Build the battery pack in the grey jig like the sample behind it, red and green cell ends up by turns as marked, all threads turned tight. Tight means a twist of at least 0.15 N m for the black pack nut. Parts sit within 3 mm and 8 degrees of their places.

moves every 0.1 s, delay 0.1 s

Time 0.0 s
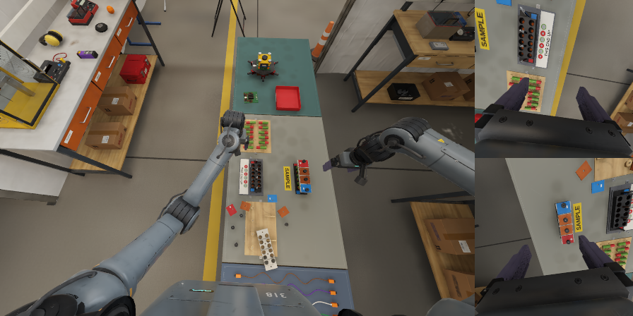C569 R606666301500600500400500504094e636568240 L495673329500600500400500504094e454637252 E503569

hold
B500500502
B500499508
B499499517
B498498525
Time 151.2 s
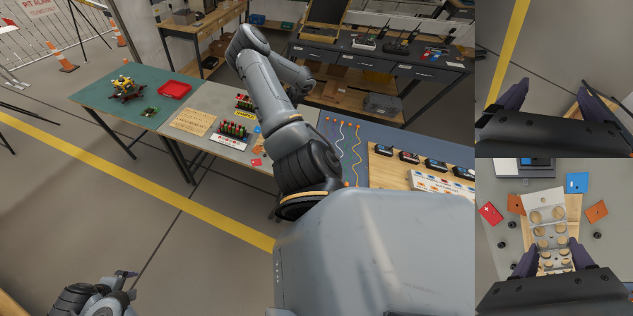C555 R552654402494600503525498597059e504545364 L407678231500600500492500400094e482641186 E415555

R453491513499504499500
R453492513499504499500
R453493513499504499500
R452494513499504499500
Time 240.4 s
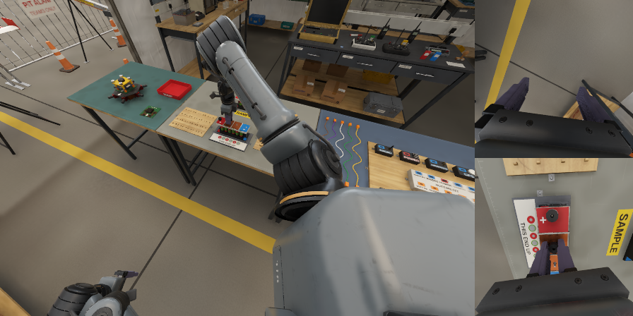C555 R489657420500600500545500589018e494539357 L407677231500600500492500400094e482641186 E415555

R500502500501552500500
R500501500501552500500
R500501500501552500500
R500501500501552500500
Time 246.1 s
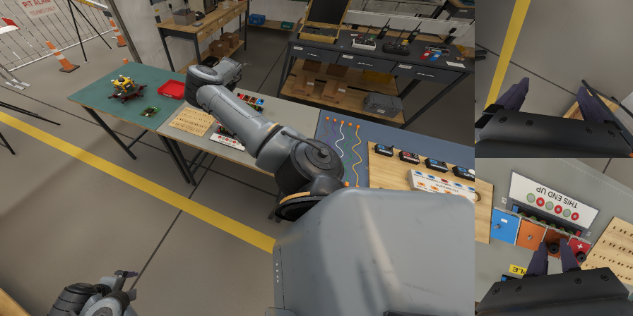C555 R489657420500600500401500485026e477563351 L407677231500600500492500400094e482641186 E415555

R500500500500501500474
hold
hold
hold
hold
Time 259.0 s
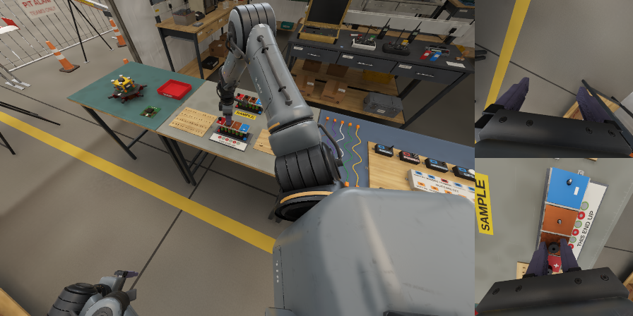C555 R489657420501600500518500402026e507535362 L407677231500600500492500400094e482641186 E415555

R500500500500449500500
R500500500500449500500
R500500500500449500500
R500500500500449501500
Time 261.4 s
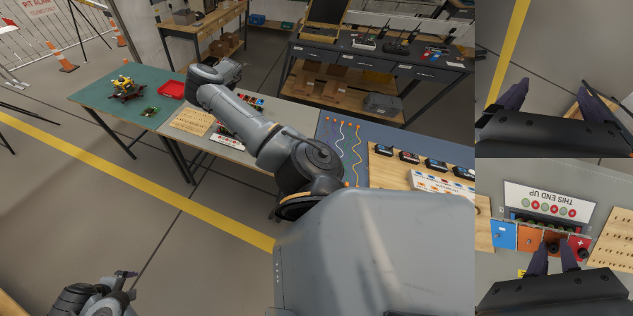C555 R489657420500600500401500490026e477562351 L407677231500600500492500400094e482641186 E415555

R500501500500495500500
R500500500
R500499500500500500474
hold
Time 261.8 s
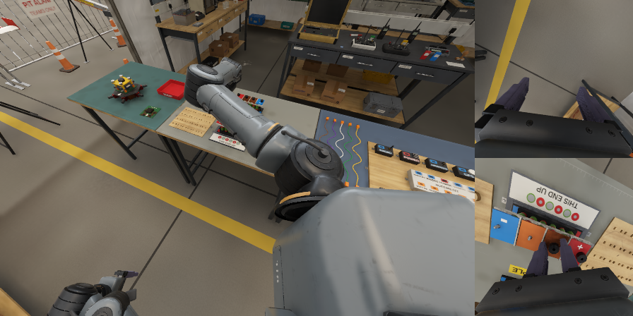C555 R489657420500600500401500485026e477562351 L407677231500600500492500400094e482641186 E415555

R500500500
hold
hold
hold
hold
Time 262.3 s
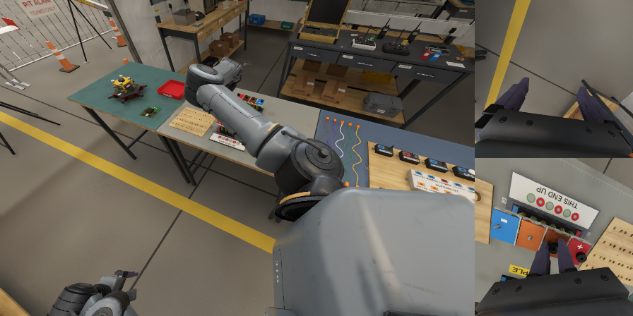C555 R489657420500600500401500485018e477562351 L407677231500600500492500400094e482641186 E415555

hold
R500500500500512500500
R500500500500533500500
R500500500500547500500e506485503
R500500500500551500500
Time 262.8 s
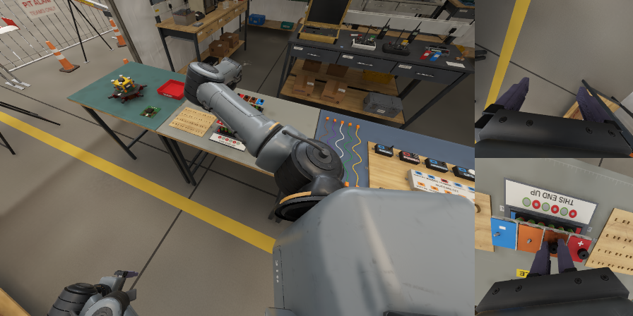C555 R489657420500600500402500518018e479559352 L407677231500600500492500400094e482641186 E415555

R500500500500551500500
R500500500500551500500e510482504
R500500500500552500500
R500500500500552500500
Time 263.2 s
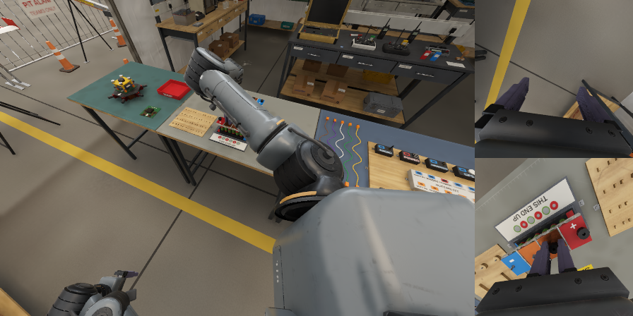C555 R489657420500600500443500582018e483551353 L407677231500600500492500400094e482641186 E415555

R500500500500551500500
R500500500500551500500e514483505
R500500500500551500500
R500500500501551500500
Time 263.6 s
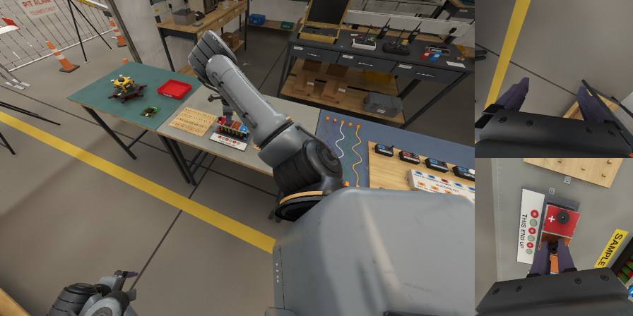C555 R488656423500600500509500600018e486545358 L405676235500600500492500400094e481640190 E415555

R500500500501551500500
R500500500501551500500
R500500500500551500500
R500500500500552500500
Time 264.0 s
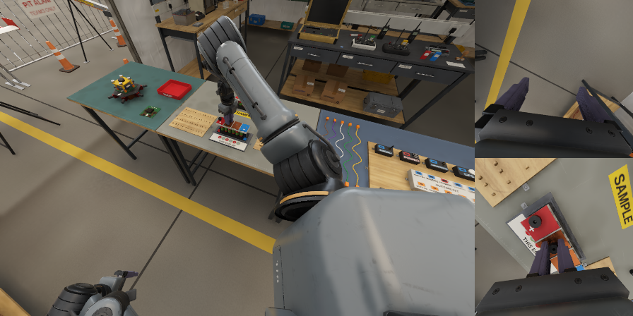C555 R489657420500600500582500557018e494539357 L407677231500600500492500400094e482641186 E415555

R500500500501552500500e519490506
R500500500500551500500
R500500500500551500500
R500500500500551500500
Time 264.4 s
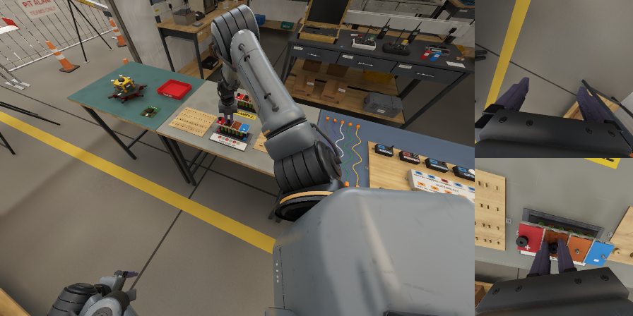C555 R488656423500600500598500481018e501535363 L406676235500600500492500400094e481640190 E415555

R500500500500551500500
R500500500500551500500
R500500500500551500500
R500500500500551500500
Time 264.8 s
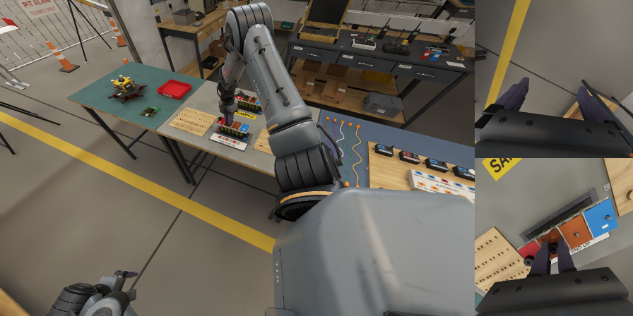C555 R488656423500600500556500417018e509534366 L405676235500600500492500400094e481640190 E415555

R500500500501551500500
R500500500501551500500e510501504
R500500500500551500500e503500501
R500500500500551500500e502500501
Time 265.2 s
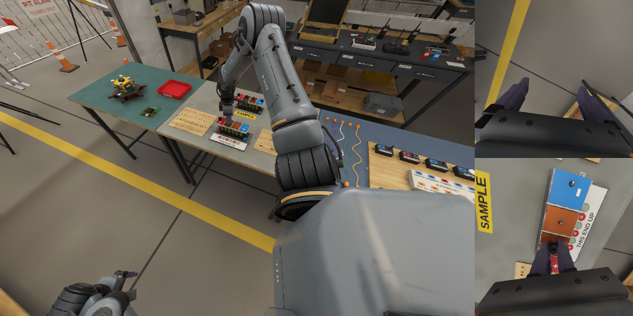C555 R488656423500600500482500402018e514534368 L405676235500600500492500400094e481640190 E415555

R500500500501540500500
R500500500501519500500
hold
R500500500500500500500
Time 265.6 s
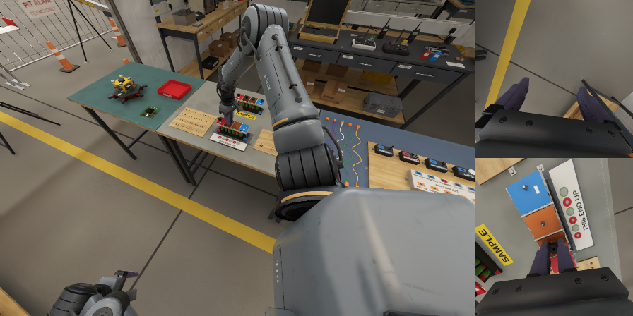C555 R489657420500600500440500420018e516536365 L407678231500600500492500400094e482641186 E415555

hold
hold
R500500500500500500510
R500500500500500500508
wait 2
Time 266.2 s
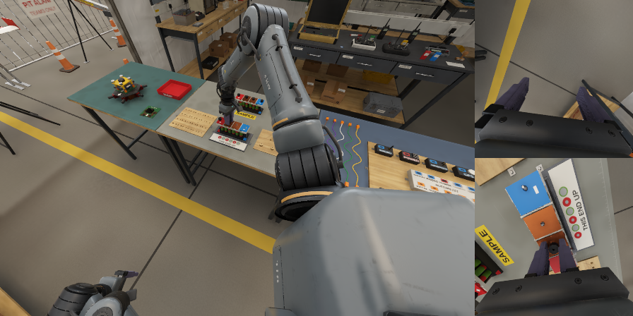C555 R489657420500600500440500420028e516536365 L407678231500600500492500400094e482641186 E415555

R500500500500488500500
R500500500500467500500
R499500500500453500500
R500500500500450500500
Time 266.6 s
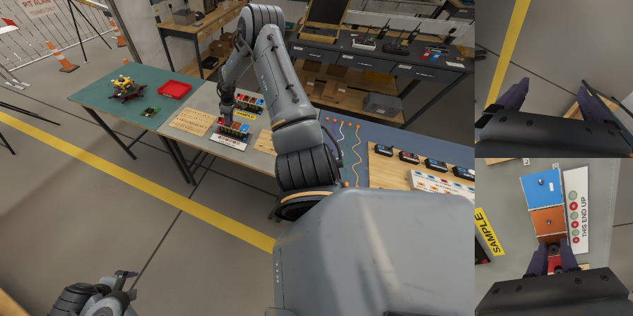C555 R489657420500600500469500405026e514536364 L407678231500600500492500400094e482641186 E415555

R500500500500449500500
R500500500500449500500
R500500500500449500500
R500500500500449500500
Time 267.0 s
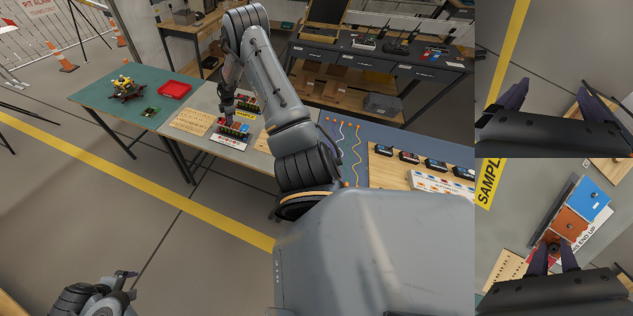C555 R489658420500600500554500416026e503536360 L407678231500600500492500400094e482641186 E415555

R500500500500449500500
R500500500500449500500
R500500500500449500500
R500500500500449500500
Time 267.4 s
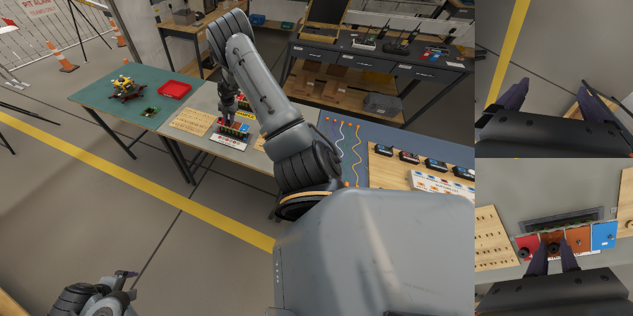C555 R489658420500600500598500478026e495539358 L407678231500600500492500400094e482641186 E415555

R500500500500449500500
R500500500499449500500
R500500500499449500500e489512497
R500500501500449500500
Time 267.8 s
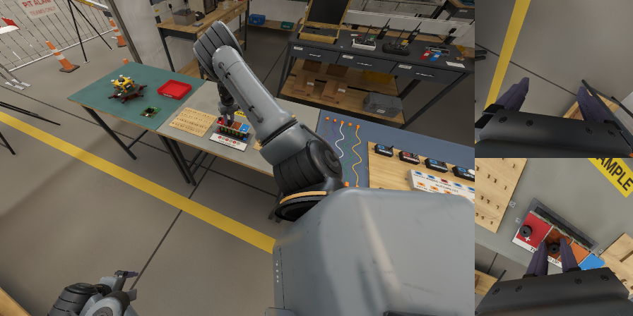C555 R489657420500600500584500554026e488544355 L407678231500600500492500400094e482641186 E415555

R500500501500449500500
R500500500500449500500
R501500500500449500500
R500500500500449500500
